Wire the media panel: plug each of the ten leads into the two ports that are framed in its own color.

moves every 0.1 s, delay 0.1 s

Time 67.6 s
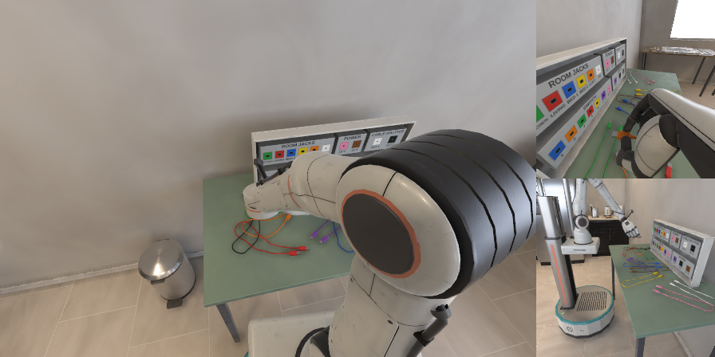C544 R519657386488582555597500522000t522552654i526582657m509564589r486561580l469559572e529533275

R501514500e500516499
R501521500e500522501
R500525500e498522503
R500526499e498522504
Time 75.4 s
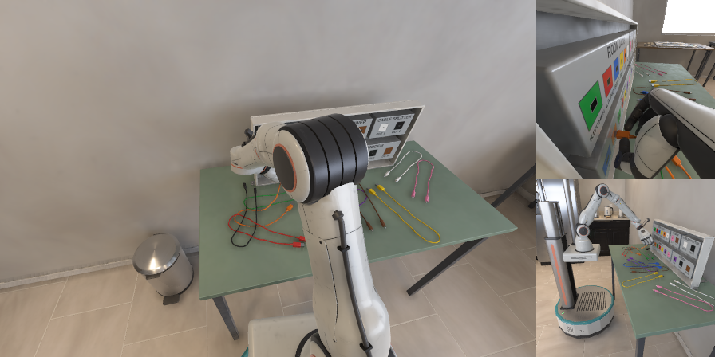C544 R511659423493584554599501511006t524547655i525587657m509562601r487557589l469556581e517545304

R502501493494492503500m499500503l501500502
R502500494495493503500m500499505r500500503l501500502
R502500494495494502500m500500503
Rm500500502l501499502
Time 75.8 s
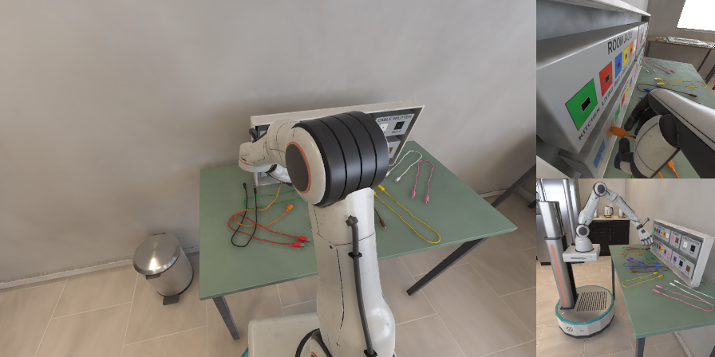C544 R511659420484588546597506522006t524547655i525587657m509561604r486557594l470556583e520543301

R500499498499499501500
hold
Rt500503500i500496500
Rt501505500i501494500
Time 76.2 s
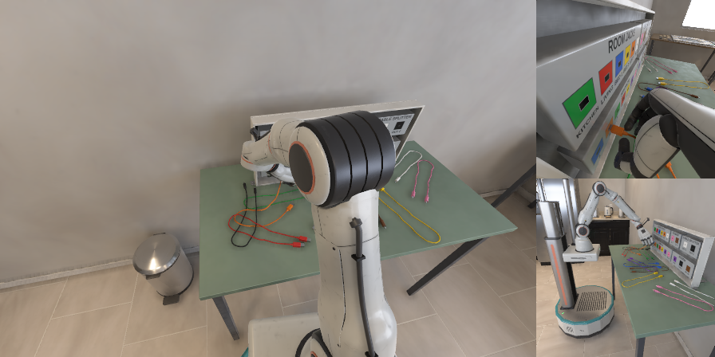C544 R510659419483588545597507523005t524547655i525586657m509561605r486557594l470555585e520542301

hold
Rt500504500i500497499
Rt500503500i500500499
Rt500503500
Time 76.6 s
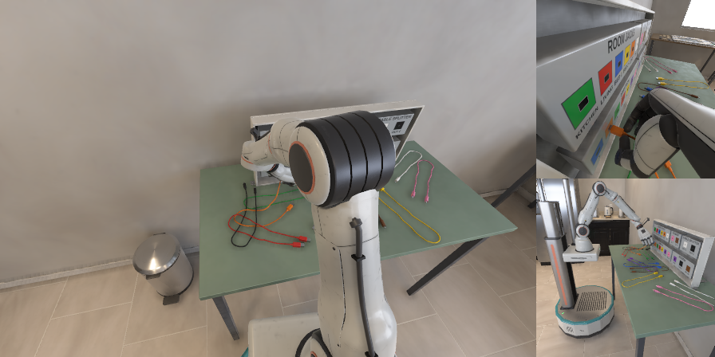C544 R511659419483588545597507522000t524553655i526583657m509561605r486557594l470555585e520542301

Rt500503500
Rt500504500
Rt500504500
Rt501505497i501493497m500500499r500500499l500500499
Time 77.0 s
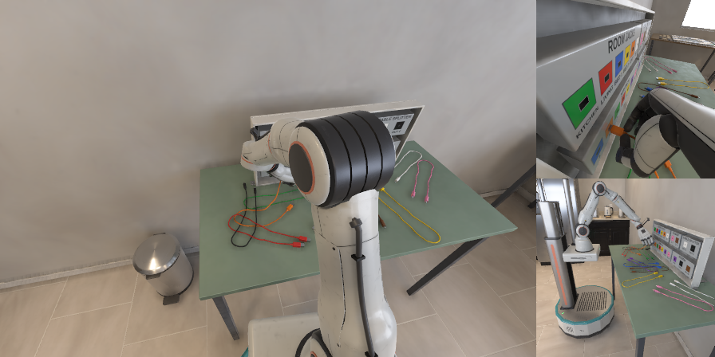C544 R510659419483588545597507522000t524556655i526584657m509562605r486557594l470555585e520542301

Rt502515490i503482490m500500496r500500496l500501497
Rt504526483i505473483m500499495l501500496
Rt505530480i506471481m500500495r500500496l501501496
Rt504526484i505474484m500500495r500500496l501501496
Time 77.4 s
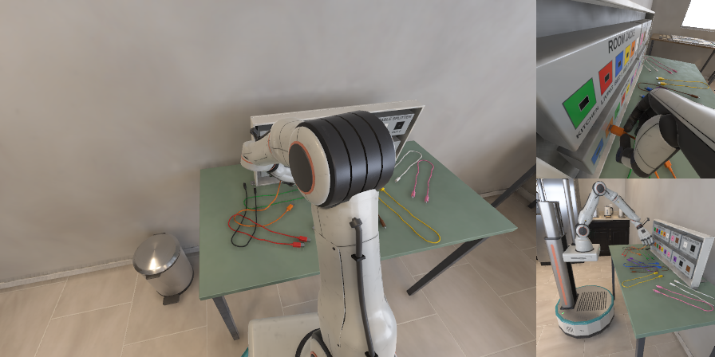C544 R510660419483588545597507522000t525555655i526583657m509561600r486557590l470556581e520542301

R501499501t503522487i504477487m500500496r500500496
R500499503t502518489i503481489m500500496r500501496l500501497
R499499506t503521487i504478487m500500496r500501496l500501497
R498498507t504524485i505475484m500500496r500501496l500501497
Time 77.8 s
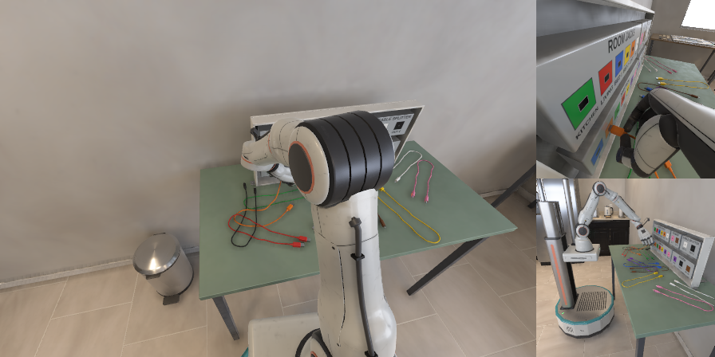C544 R511660420484588544597507522000t523555655i525583657m509561595r486557585l470557577e520543302

R498498508t505527483i506472482m500500496r499501496l500501497
R496498508t507530480i507470479m500501496r499501497l500501497
R495498507t508533477i508467476r499501497
R497497507m500502498r500502498l500501498
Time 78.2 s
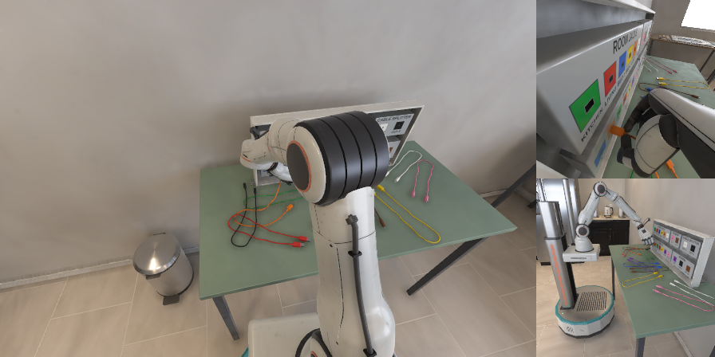C544 R510660421484588544597507521000t523556655i525583657m509562590r486558581l469559573e520544303

R499496508t508533477i508467477
R501498508r500502499
R501499508
R499501508
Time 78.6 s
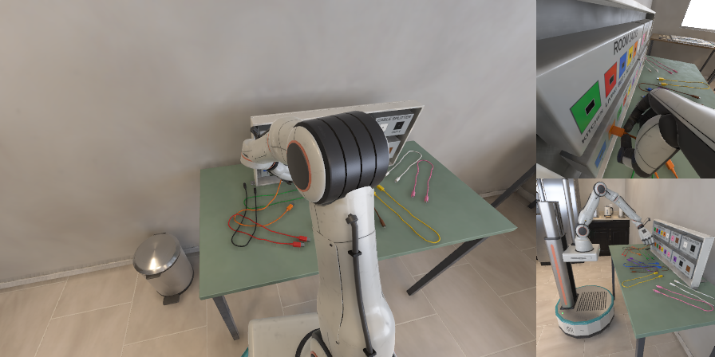C544 R511660422484588544597507522000t522556655i525583657m509564589r486560579l469560572e520544303

R496501508
R494500507
R494499507
R496499507
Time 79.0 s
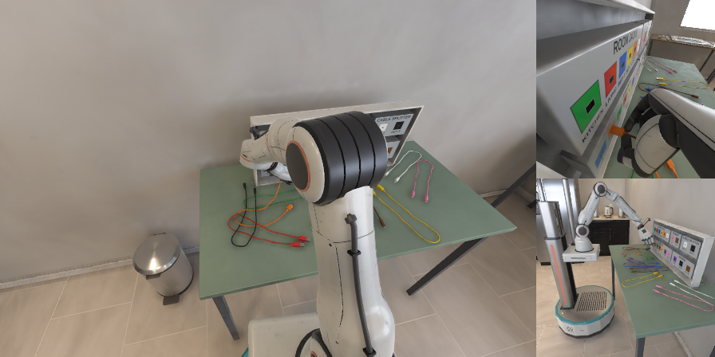C544 R510660422484588545597507521000t522556655i525584657m509564589r486560579l469560572e519544303

R498499508
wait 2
R499499502
R501499497t506526484i506474484
R501500496t502509495i502490495
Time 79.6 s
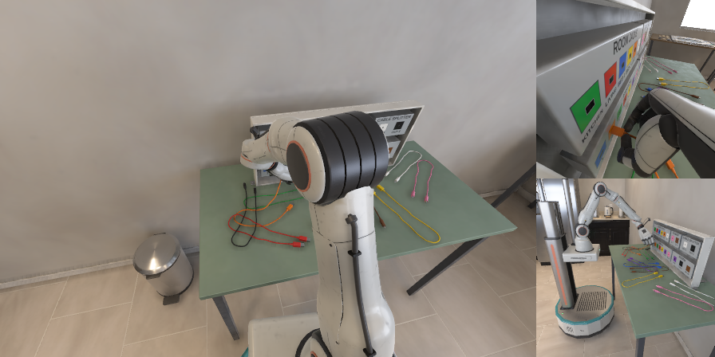C544 R510659422484588545597507522000t522556655i525583657m509564589r486560579l469560572e520543303

Rt500499500i500501500
Ri500502500
Rt500497500i500503500
Rt499496500i499503500
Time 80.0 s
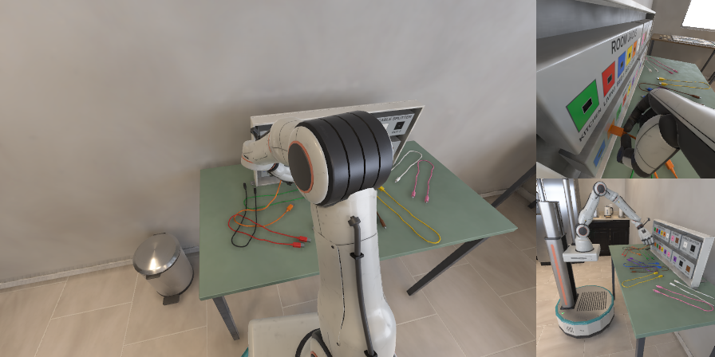C544 R511660421483588545597507522000t523555655i525584657m509564589r486560579l469560572e520543301

Rt500492500i499505500m500499504r500499502l500499502
Rt501493500i500502500m500498509r500496505l501496504
Ri500500499m500497511r500498509l500498506
Rt501498499m500499510r500499506l502497506
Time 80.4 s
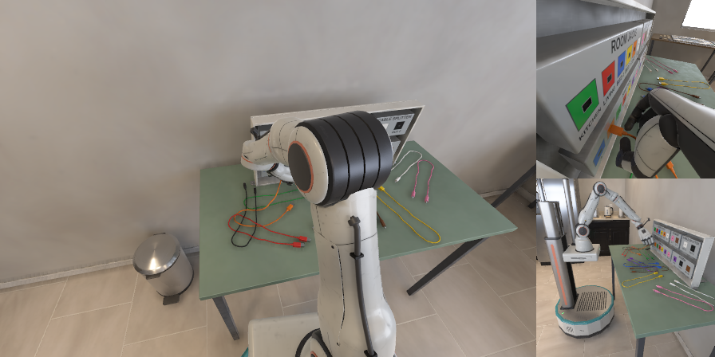C544 R511660421483588545597507522006t523547655i525588657m509562595r486557583l469557575e520543301

R501498498t501498499i500500499m500501507r500500504l501499508
R503493491t501496500i500503500m500500503r500500503
R505489483m500501503r500500503
R507488472r500500503l500500502
